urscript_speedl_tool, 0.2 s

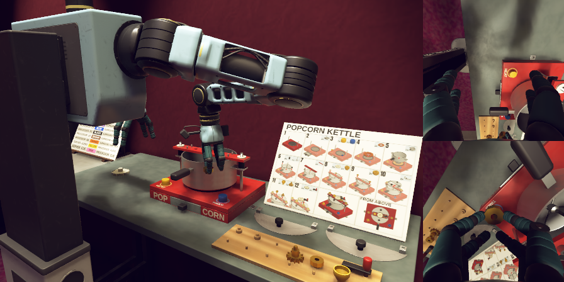R 5 309 898, 8 100 1, -17 1 99, 25, tips 19 -20 131, 19 22 131, -19 11 128, -19 -13 129. L -264 248 1023, 0 100 0, 58 0 82, 112, tips 19 66 131, 19 -66 131, -19 -66 131, -19 66 131. Base. Camera 1301, 0 25 97, 100 1 0

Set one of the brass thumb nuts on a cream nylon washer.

speedl(in_tool([0.044, 0.202, -0.081, 0.00, 0.00, 0.00]), a=5) # right
rq_move(231) # right
set_thumb([0.000, -0.005, 0.000]) # right
set_index([0.000, 0.006, 0.000]) # right
set_middle([0.000, 0.000, 0.000]) # right
set_ring([0.000, 0.000, 0.000]) # right
speedl(in_tool([0.000, 0.000, 0.000, 0.00, 0.00, 0.00]), a=5) # left
rq_move(0) # left
set_thumb([0.000, 0.000, 0.000]) # left
set_index([0.000, 0.000, 0.000]) # left
set_middle([0.000, 0.000, 0.000]) # left
set_ring([0.000, 0.000, 0.000]) # left
set_base([0.000, 0.000, 0.00])
